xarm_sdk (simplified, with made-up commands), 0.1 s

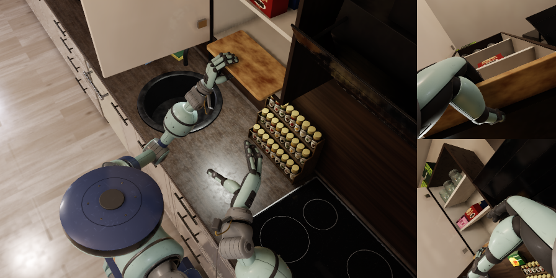R 304 -130 792, 11 99 -6, 91 -8 41, 96, tips 15 -12 123, 21 106 124, 4 106 125, -13 107 122. L 624 274 647, 92 -25 30, 30 -5 -95, 35, tips 25 -12 126, 19 -62 125, 5 -61 126, -11 -63 121. Camera -54 -583 1639, 33 51 -80, 83 -55 -1
right.set_servo_cartesian([304.2, -130.1, 792.5, 98.4, -65.7, 165.8])
right.set_gripper_position(850)
right.move_thumb(14.9, -12.0, 123.1)
right.move_index(21.1, 105.6, 124.2)
right.move_middle(3.9, 106.3, 125.3)
right.move_ring(-12.6, 106.7, 121.6)
left.set_servo_cartesian([624.3, 273.5, 646.9, -72.6, 1.7, -104.5])
left.set_gripper_position(306)
left.move_thumb(25.1, -11.9, 125.6)
left.move_index(18.9, -61.5, 125.0)
left.move_middle(5.1, -61.5, 125.8)
left.move_ring(-10.7, -63.5, 121.2)

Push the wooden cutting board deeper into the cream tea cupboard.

right.set_servo_cartesian([304.9, -129.9, 792.4, 98.3, -65.7, 165.9])
left.set_servo_cartesian([625.3, 273.7, 646.1, -72.7, 1.6, -104.5])
left.set_gripper_position(378)
left.move_thumb(31.1, -8.5, 124.6)
left.move_index(20.0, -66.1, 125.0)
left.move_middle(4.5, -65.5, 125.4)
left.move_ring(-11.8, -70.0, 121.7)
